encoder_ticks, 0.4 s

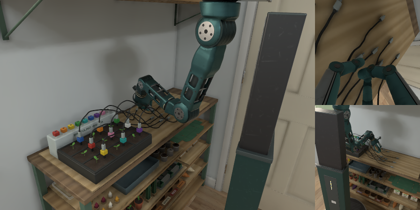R joints 19 10 100 -8 -74 125, 455 -245 936, -9 -64 -76, -90 -27 33, 16, tips 0 -16 153, -10 -6 132, -19 11 153. Torso joints 774. Base. Camera -101 779 1476, 41 -82 -41, -89 -46 3
2267,2161,3189,1959,1206,3472,16,0,-16,153,-10,-6,132,-19,11,153,774,0,0,2048

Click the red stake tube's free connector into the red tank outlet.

2271,2151,3117,1961,1290,3488,17,0,-16,153,-11,-6,132,-19,11,153,774,0,0,2048
